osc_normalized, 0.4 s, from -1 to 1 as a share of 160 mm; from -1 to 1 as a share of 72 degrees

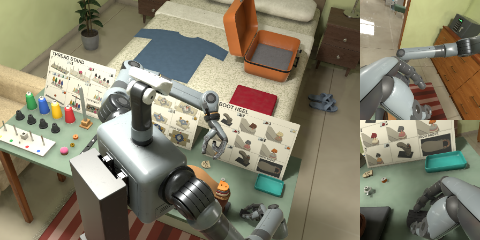R 508 -161 27, -33 66 -67, 94 33 -13, 9, tips 15 29 124, 25 64 125, 6 44 67, -13 41 58. L 376 -1 373, -76 -25 -60, -43 88 17, 18, tips 17 -23 123, 26 -70 125, 6 -44 75, -13 -41 67. Base. Camera -402 -667 1498, 49 54 -69, 78 -63 6

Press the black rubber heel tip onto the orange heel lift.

[0.133, 0.055, 0.373, 0.020, 0.014, 0.165, 1.00, -0.001, -0.005, 0.000, -0.001, 0.005, 0.001, 0.000, 0.007, -0.020, -0.001, 0.007, -0.006, 0.000, 0.002, 0.000, 0.000, 0.000, 0.000, 0.63, 0.000, 0.000, 0.000, 0.000, 0.000, 0.000, 0.000, 0.000, 0.000, 0.000, 0.000, 0.000, 0.000, 0.000, 0.000]
